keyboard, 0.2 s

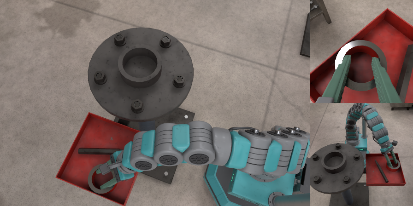R -172 844 89, -61 76 -22, -33 1 94, 39. Camera 1666, -1 92 38, 100 1 0

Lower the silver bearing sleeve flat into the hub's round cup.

> d5 r30 w10 e1 z21
